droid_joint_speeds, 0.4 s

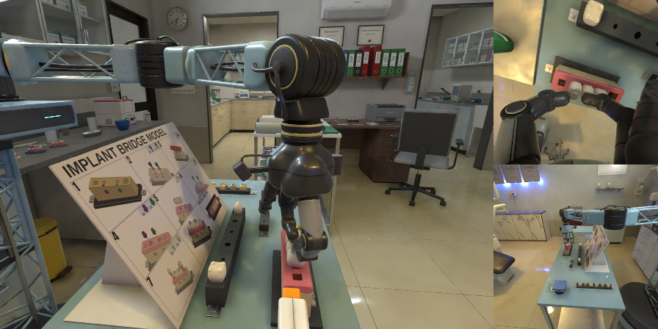R joints -26 91 -86 67 89 86 -153, 905 -90 967, 0 0 -100, -38 93 0, 18, tips 0 -22 158, 30 122 159, 0 19 160, -30 124 157. Torso joints 644. Camera 916 -481 1224, -23 93 -29, 97 23 -1

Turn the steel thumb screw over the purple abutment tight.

[0.00, -0.02, 0.01, 0.00, -0.02, -0.01, 0.43, 0.94, 0.000, -0.001, 0.000, 0.000, -0.003, 0.003, 0.000, -0.018, 0.000, 0.000, 0.000, 0.000, -0.007]
